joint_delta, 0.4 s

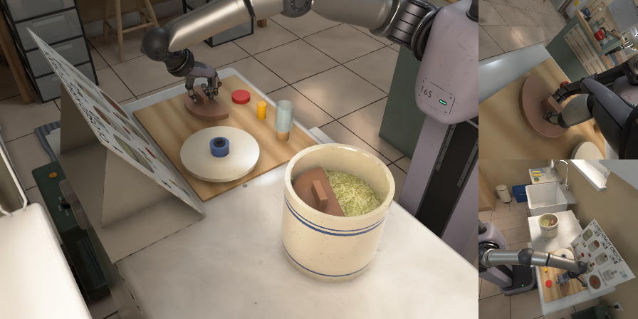R joints 115 19 -6 44 -16 -104 159, 496 -360 41, 0 0 -100, -100 -6 0, 26, tips 13 20 105, 20 58 105, 5 59 105, -9 34 55. Torso joints 686. Base. Camera 875 481 684, -36 -64 -68, -86 51 -2

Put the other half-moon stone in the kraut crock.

R499500500498500499500484t500507500i500491500m501491501r500500500 B500500500
